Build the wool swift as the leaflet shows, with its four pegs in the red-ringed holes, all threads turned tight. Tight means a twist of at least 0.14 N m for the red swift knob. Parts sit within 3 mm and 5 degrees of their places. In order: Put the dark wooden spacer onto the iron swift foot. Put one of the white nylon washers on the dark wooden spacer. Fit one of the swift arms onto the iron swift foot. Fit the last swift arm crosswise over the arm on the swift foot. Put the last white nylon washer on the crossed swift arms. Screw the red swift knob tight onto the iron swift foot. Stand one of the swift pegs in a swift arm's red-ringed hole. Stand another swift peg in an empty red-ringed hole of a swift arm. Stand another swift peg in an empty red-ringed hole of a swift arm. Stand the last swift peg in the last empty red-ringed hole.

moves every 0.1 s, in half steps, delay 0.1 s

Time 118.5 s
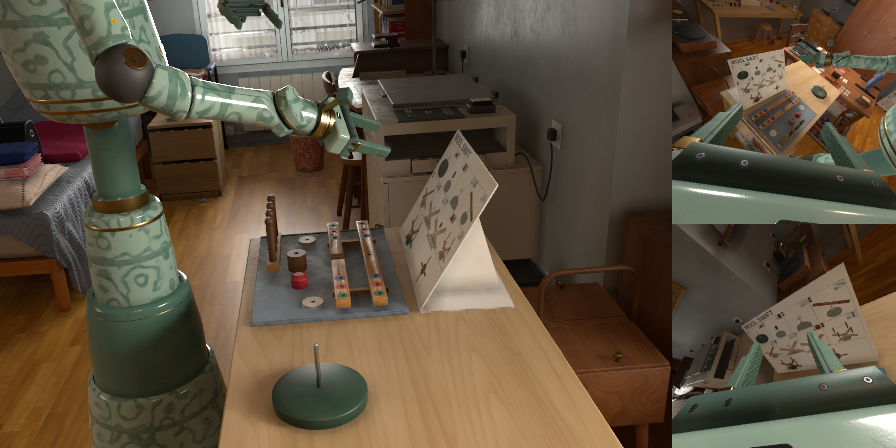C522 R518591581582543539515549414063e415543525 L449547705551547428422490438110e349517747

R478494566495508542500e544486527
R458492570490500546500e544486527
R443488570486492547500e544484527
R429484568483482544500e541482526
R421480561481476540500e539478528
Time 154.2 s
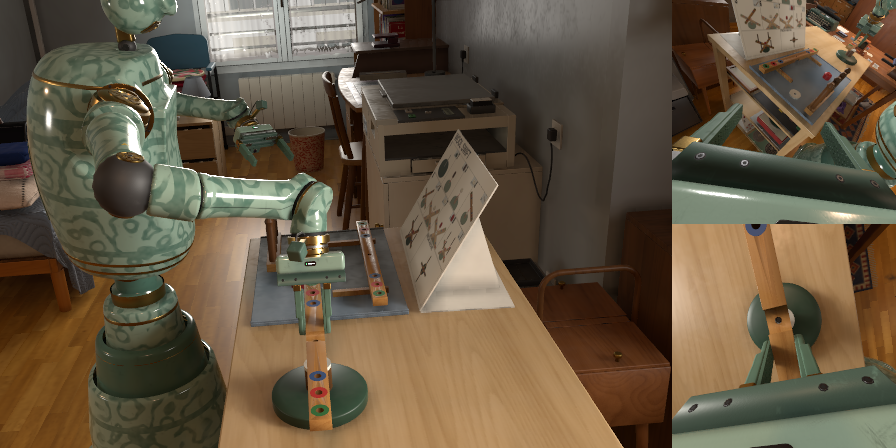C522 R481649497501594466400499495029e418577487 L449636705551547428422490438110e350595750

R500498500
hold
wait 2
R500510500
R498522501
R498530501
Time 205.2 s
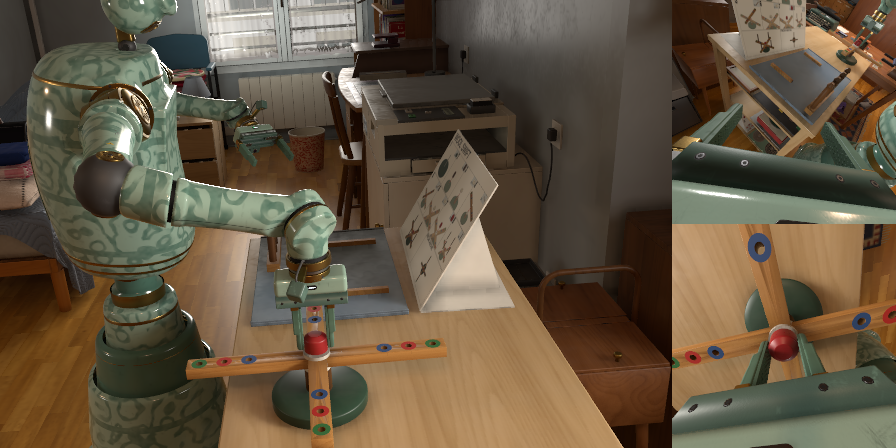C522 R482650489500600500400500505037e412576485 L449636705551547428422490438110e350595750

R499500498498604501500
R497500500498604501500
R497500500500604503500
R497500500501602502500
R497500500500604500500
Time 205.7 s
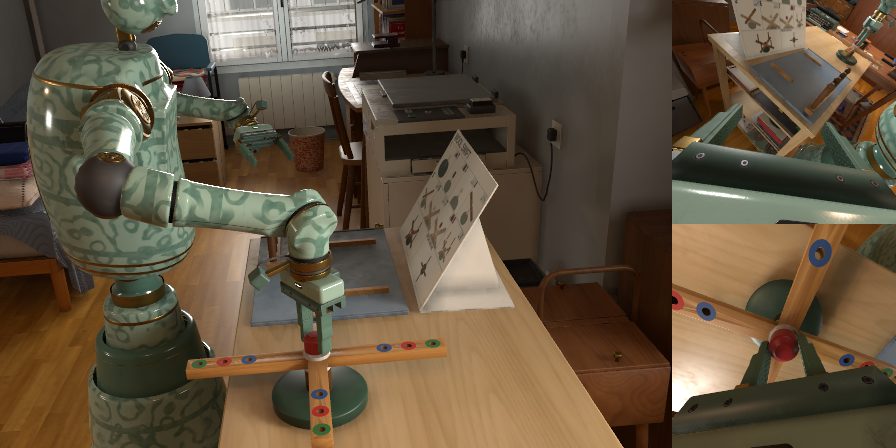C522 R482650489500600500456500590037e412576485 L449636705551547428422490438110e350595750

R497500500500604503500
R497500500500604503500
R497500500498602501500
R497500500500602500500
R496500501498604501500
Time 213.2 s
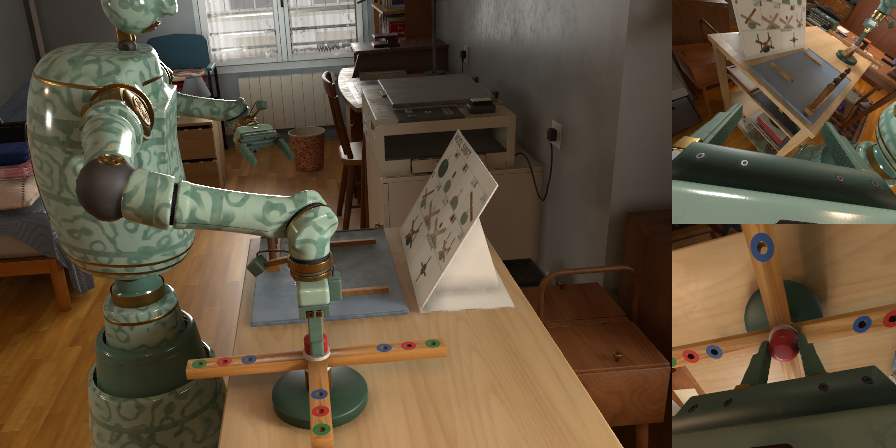C522 R482650489500600500511500599037e412576485 L449636705551547428422490438110e350595750

R496500501500604503500
R496500501500604503500
R496500501498604501500
R497500502498602501500
R498500501498602501500
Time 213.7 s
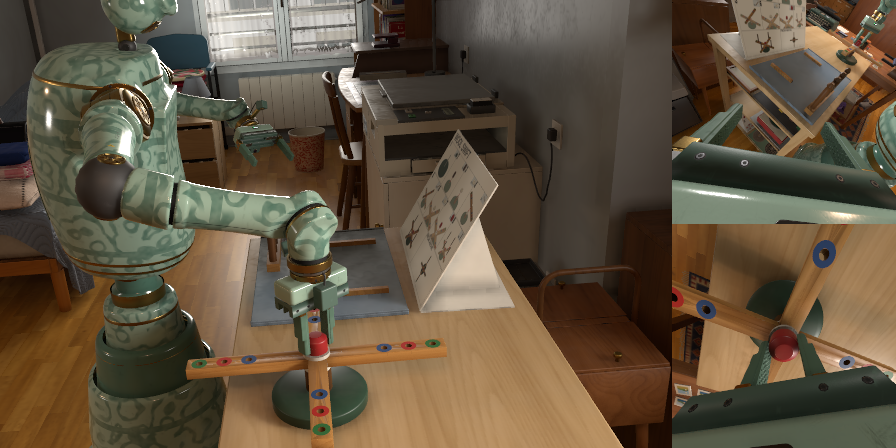C522 R482650489500600500584500555037e412576485 L449636705551547428422490438110e350595750

R498500501500604503500
R498500501500604503500
R498500501500602500500
R498500501500586500500
R498500501501566502500
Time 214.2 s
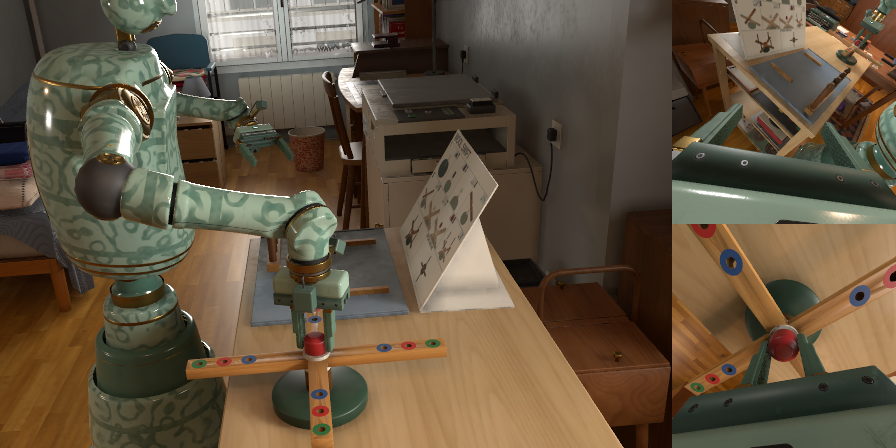C522 R482650489500600500593500464037e412576485 L449636705551547428422490438110e350595750

R498500501500538500500
hold
hold
hold
R498500501501488502512
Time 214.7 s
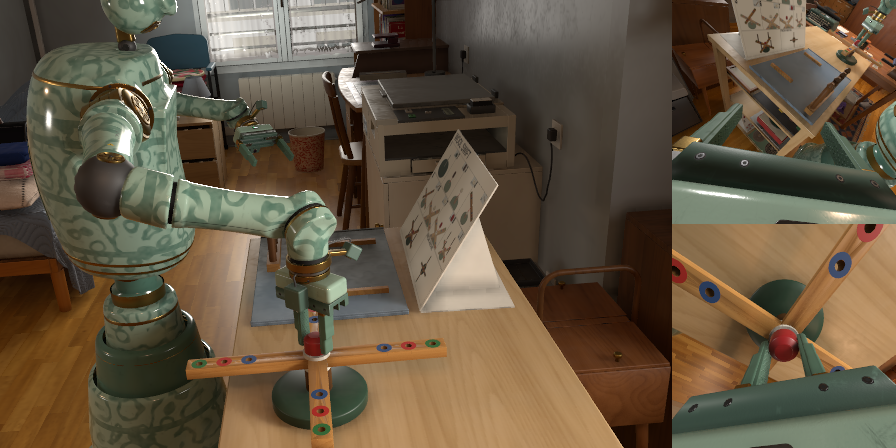C522 R482650489500600500577500436037e412576485 L449636705551547428422490438110e350595750

R498500501501470502500
R500498500500438500500
R500498500500412500500
R500500500500400500500
R500500500502398499500
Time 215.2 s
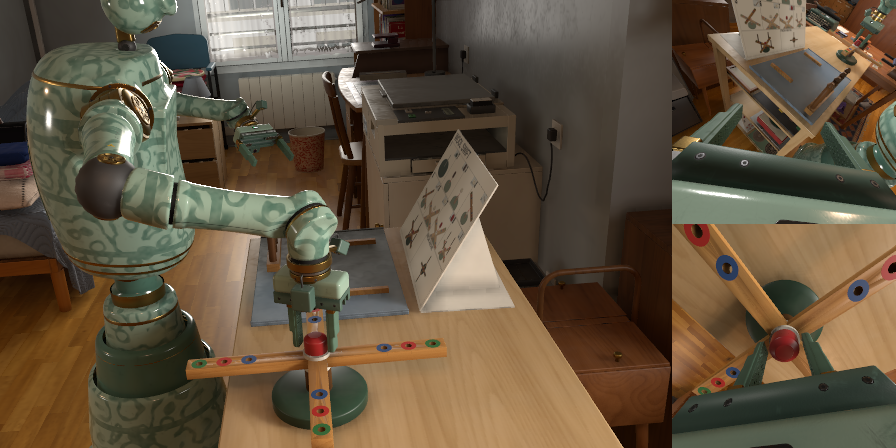C522 R482650489499600500597501474049e412577485 L449636705551547428422490438110e350595750

R500500500502396499500
R499498498502396499500
R500498500502396499500
R500498500500396500500
R498500501500396500500
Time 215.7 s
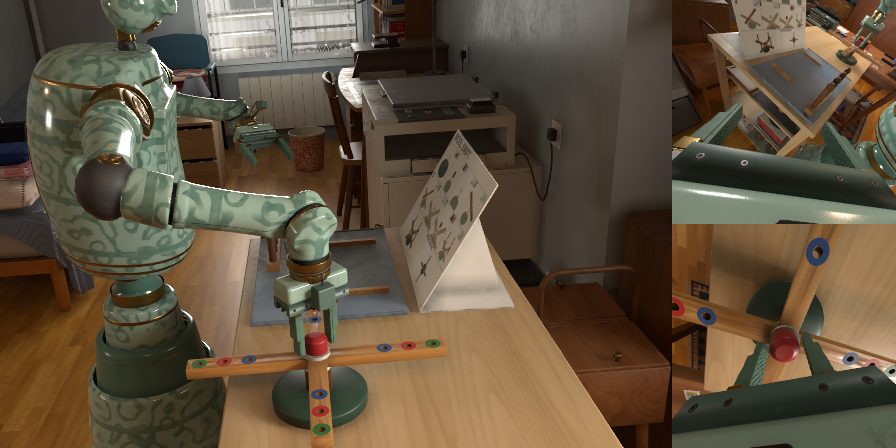C522 R482650489500600501577500564049e412576485 L449636705551547428422490438110e350595750

R498500501502396499500
R499500498502398499500
R499500498500398500500
R500500500500396500500
R500498500502396499500
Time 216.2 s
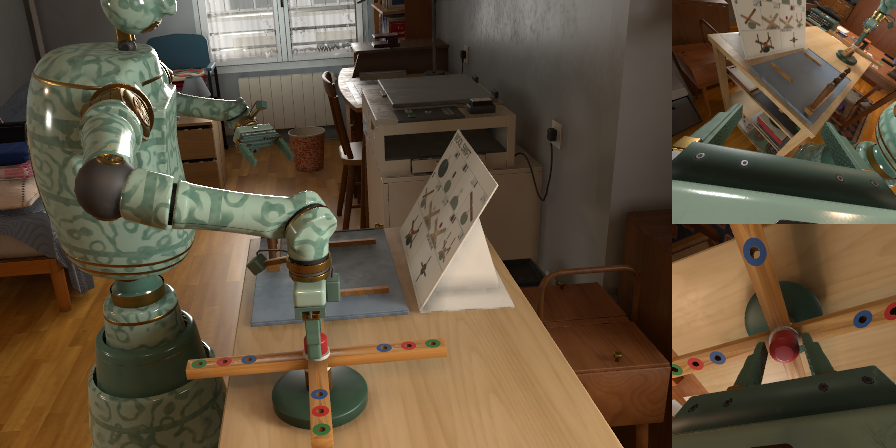C522 R482650489499600500491500600049e412577485 L449636705551547428422490438110e350595750

R500498500502398499500
R500500500500398500500
R500500500500396500500
R500500500502396499500
R497498500502398499500
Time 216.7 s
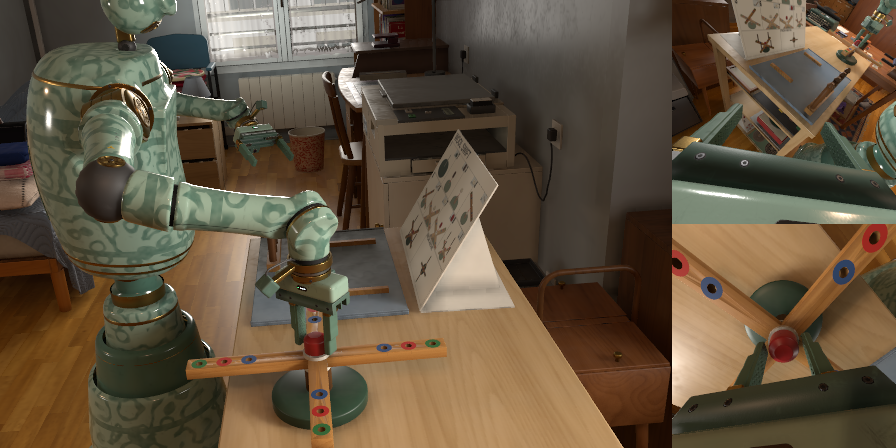C522 R482650489499600500413499549049e412577485 L449636705551547428422490438110e350595750

R497498500502396499500
R500500500502396499500e500494500
R500500500502398499500
R500498500499396498500
R497500500499396498500
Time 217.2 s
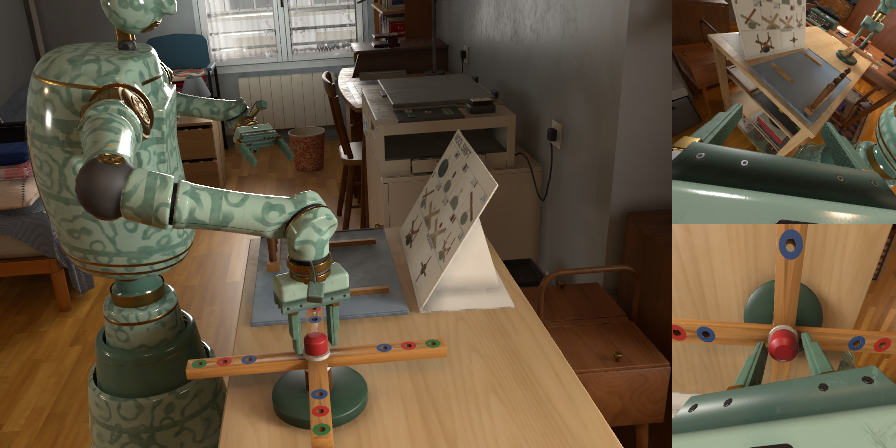C522 R482650489500600501410500457049e412576485 L449636705551547428422490438110e350595750

R500500500502398499500
R500500500502398499500
R500500500502396499500
R500498500500400500500
R500498500500414500500
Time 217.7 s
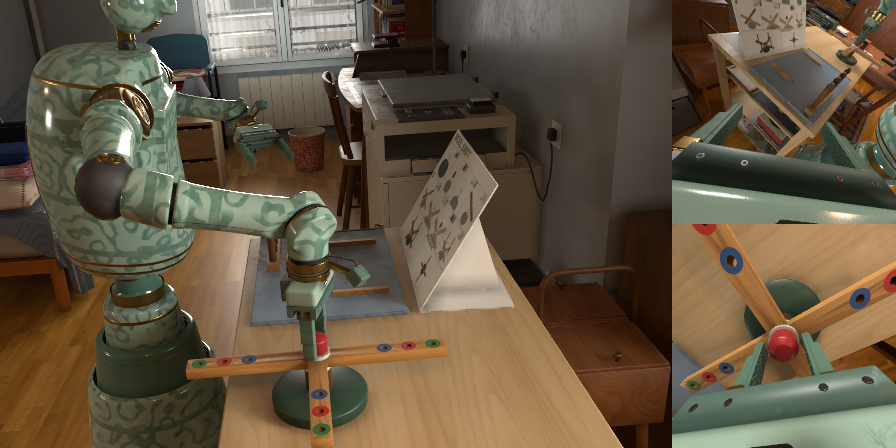C522 R482650489500600500485500401049e412576485 L449636705551547428422490438110e350595750

R500500500502434499500
R500500500502462499500
hold
hold
hold
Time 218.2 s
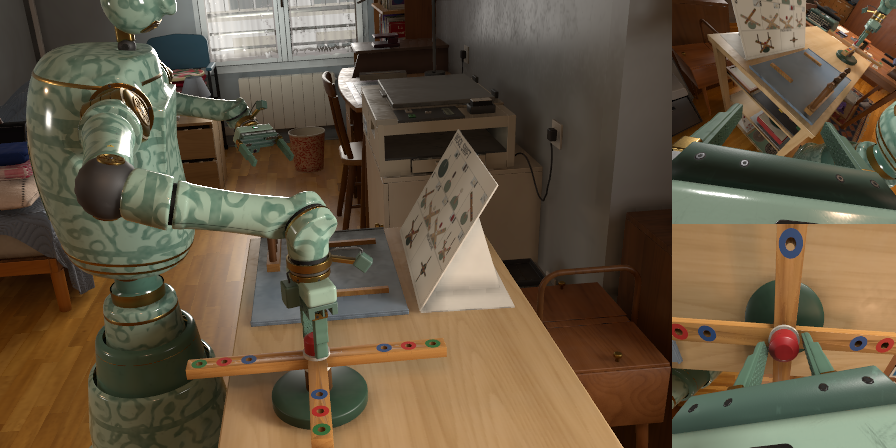C522 R482650489500600500534501406049e412577485 L449636705551547428422490438110e350595750

R500498500500512500460
R500498500498530501460
R498500501498560501463
R500500500500586500500
R500500500500598500500
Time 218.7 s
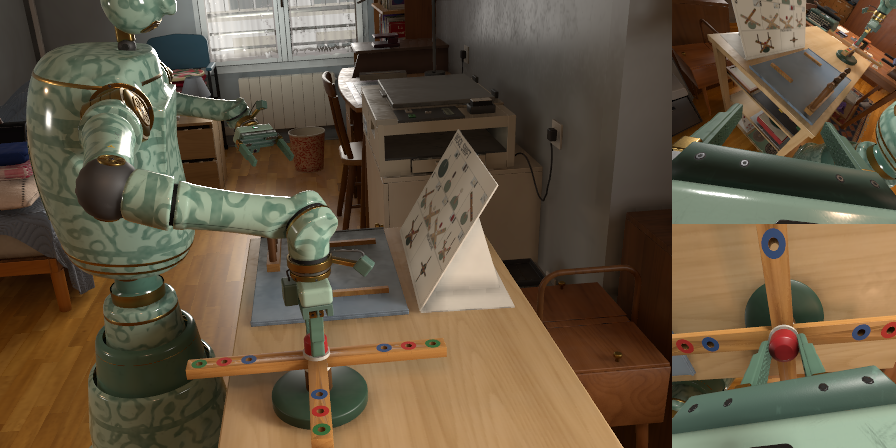C522 R482650489499600500511500401036e412577485 L449636705551547428422490438110e350595750

R500500500498600501500
R499500498498600501500
R499500498498600501500
R499500498498602501500
R499500498497602502500
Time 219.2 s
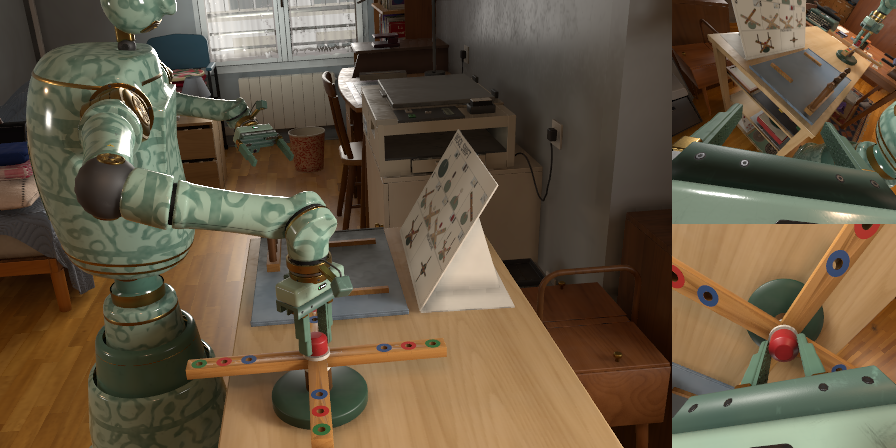C522 R482650489500600501427501431036e412576485 L449636705551547428422490438110e350595750

R499500498497602502500
R499500498498602501500
R497500500500600503500
R497500500500600503500
R497500500500600503500
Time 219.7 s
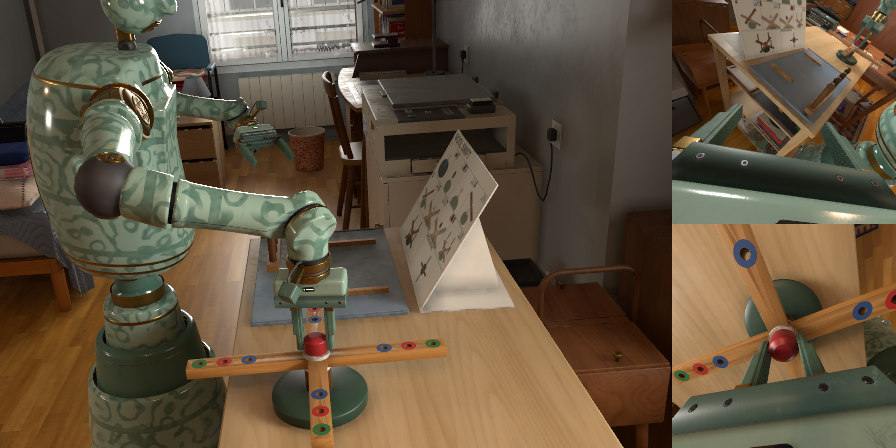C522 R482650489501600500402500519036e412576485 L449636705551547428422490438110e350595750

R497500500500602503500
R497500500500602503500
R497500500500602503500
R498500501501604502500
R500500500501602502500
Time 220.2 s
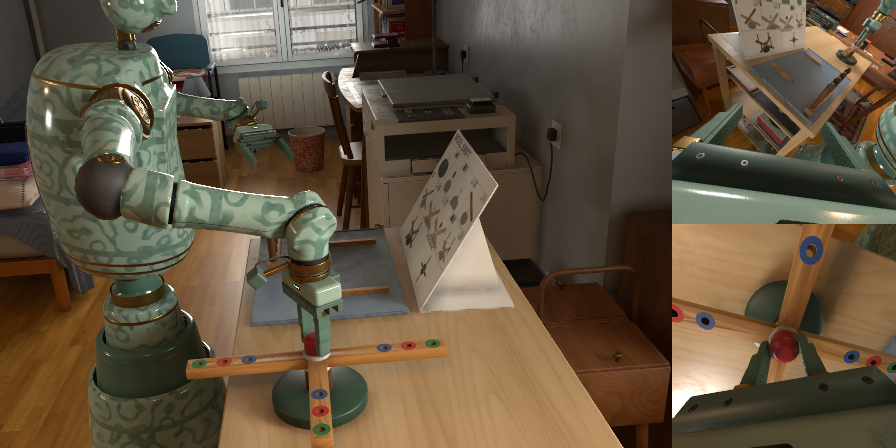C522 R482650489500600500456500590038e412576485 L449636705551547428422490438110e350595750

R500500500500586500500
R500500500498568501500
R500500500500538500500
R500498500500514500500
hold
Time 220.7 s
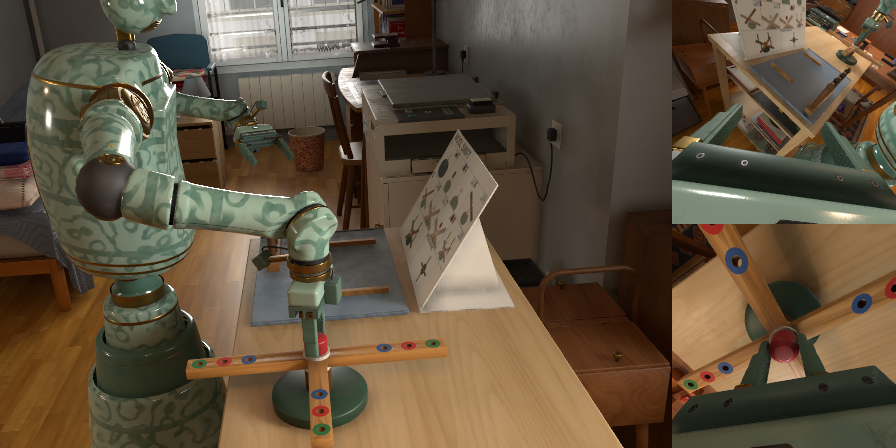C522 R482650489500600500522500598037e412576485 L449636705551547428422490438110e350595750

hold
hold
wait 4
R497496500500502500512
hold
hold
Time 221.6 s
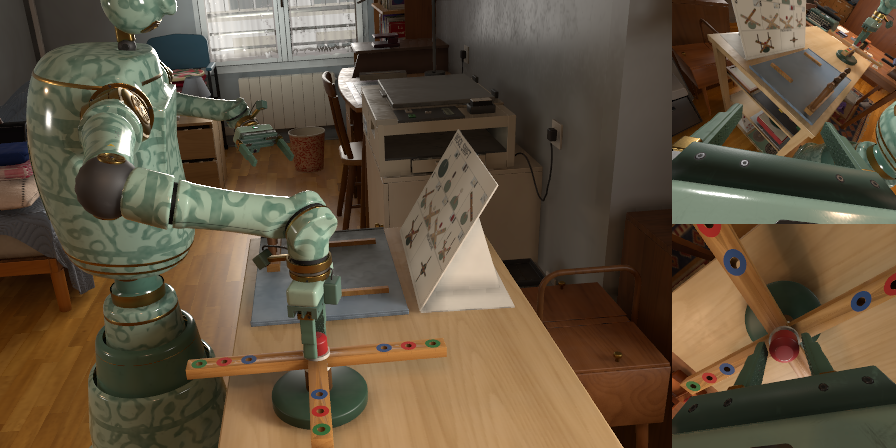C522 R482650489500600500524500597048e412576485 L449636705551547428422490438110e350595750

R500500500
hold
hold
hold
R500500500502474499500
R500500500502446499500
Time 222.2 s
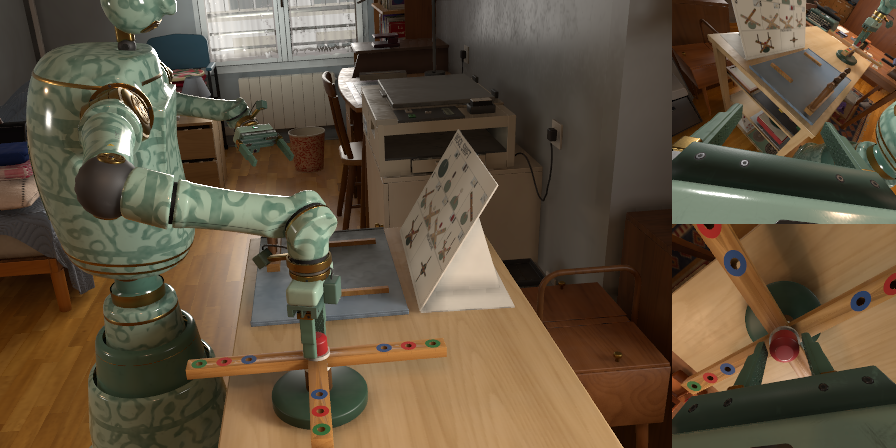C522 R482650489499600500524500597048e412576485 L449636705551547428422490438110e350595750

R499500498500424500500
R500498500500408500500
R498500501500402500500
R498500501502400499500
R500500500502400499500
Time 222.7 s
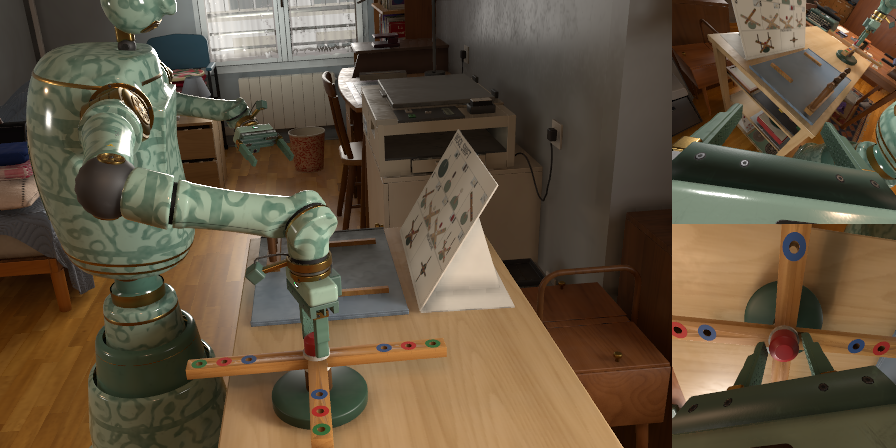C522 R482650489500600500454500589048e412576485 L449636705551547428422490438110e350595750

R499498498500400500500
R499498498500400500500
R500500500502400499500
R500500500502400499500
R500500500500398500500
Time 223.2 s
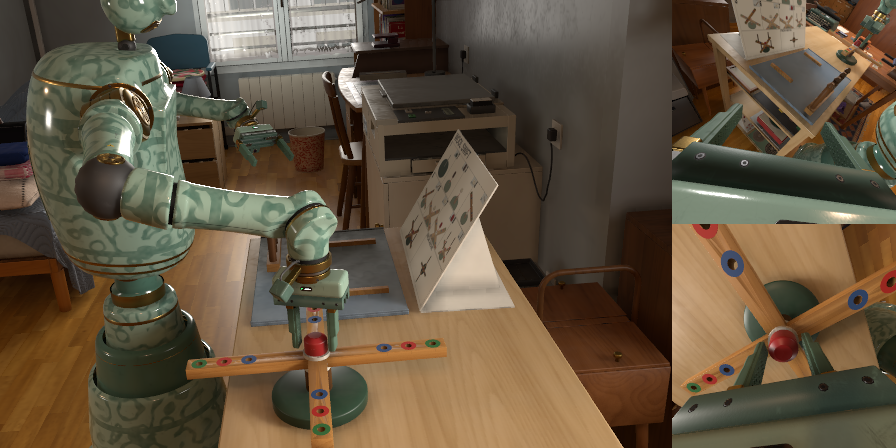C522 R482650489499600500401499516048e412577485 L449636705551547428422490438110e350595750

R500500500500398500500
R500500500502402499500
R500498500502418499500
R498496501502436499500
R498484501499458498500
